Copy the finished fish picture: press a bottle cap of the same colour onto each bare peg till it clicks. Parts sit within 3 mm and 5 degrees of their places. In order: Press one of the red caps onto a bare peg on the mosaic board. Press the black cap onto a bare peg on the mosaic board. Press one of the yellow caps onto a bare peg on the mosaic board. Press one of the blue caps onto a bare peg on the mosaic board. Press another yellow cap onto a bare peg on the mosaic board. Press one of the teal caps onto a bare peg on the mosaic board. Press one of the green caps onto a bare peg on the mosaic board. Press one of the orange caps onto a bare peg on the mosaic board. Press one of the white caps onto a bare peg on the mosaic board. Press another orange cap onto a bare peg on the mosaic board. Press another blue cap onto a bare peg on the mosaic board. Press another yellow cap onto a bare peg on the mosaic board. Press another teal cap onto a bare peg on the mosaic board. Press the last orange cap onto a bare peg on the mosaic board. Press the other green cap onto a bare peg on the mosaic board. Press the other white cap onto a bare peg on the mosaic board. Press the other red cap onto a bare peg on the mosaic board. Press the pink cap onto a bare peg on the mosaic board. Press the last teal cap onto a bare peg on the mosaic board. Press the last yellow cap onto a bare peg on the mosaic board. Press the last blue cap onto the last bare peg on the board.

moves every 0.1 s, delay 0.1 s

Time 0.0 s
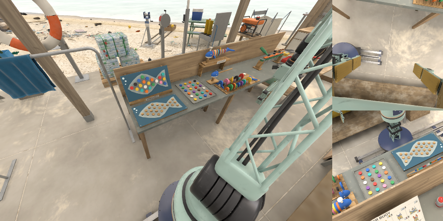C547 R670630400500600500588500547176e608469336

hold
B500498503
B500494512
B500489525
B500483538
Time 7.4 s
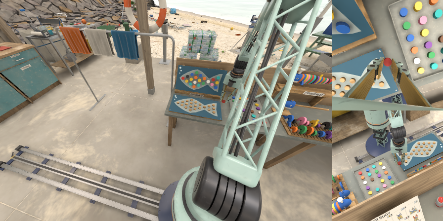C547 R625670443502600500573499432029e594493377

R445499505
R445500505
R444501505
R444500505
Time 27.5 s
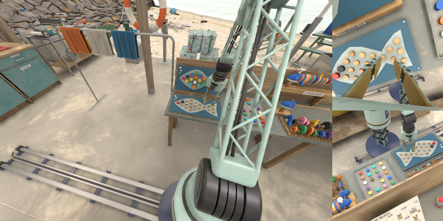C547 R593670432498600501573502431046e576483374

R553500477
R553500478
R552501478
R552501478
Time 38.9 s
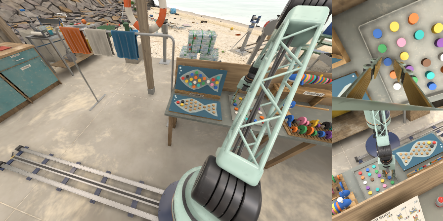C547 R662683448499600500573500432046e617513381

R499501500500500500460
R500500500500500500469
hold
hold
hold
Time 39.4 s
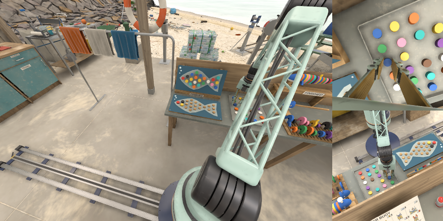C547 R662684448500600500573500432029e617513381

hold
R497489500
R493477500
R480467502
R467470504
R455479505
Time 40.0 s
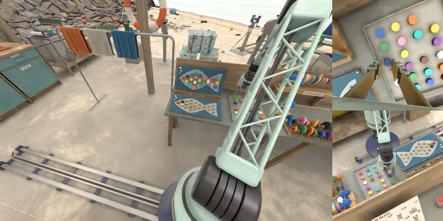C547 R658676448500600501573500432029e613507378

R449488505
R446497505
R445499505
R446500506
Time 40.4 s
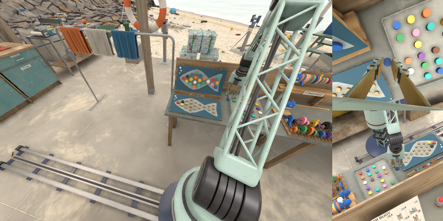C547 R638670450501600500573499431029e599498379

R446500506
R446499505
R446500506
R446501505
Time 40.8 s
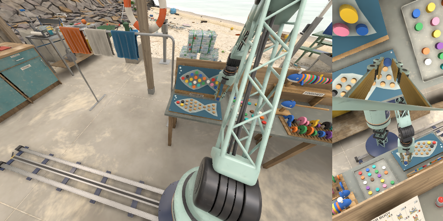C547 R615670452501600500573499432029e586494382

R446500505
R445500505
R445500506
R446500506
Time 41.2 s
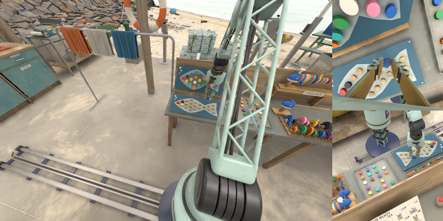C547 R592670454501600500573499431029e572492384

R446500506
R446500506
R447502505
R450505505
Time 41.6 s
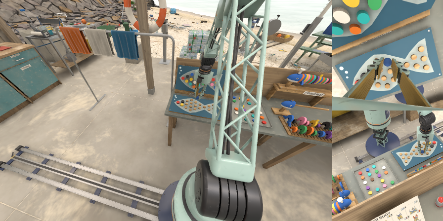C547 R570670456501600500573499432029e558491386

R455509504
R468514503
R482515502
R493510501
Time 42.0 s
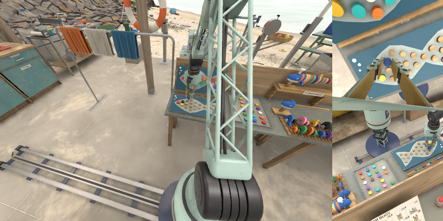C547 R551673458502600499573498432029e547493389

hold
hold
hold
R500506501
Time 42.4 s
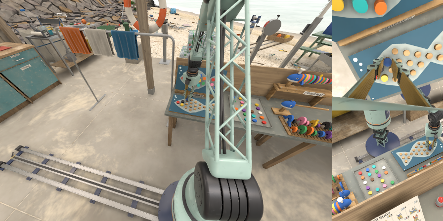C547 R549676458500600500573500432029e546494390

R500510501
R500511501
R500508500
R500507500
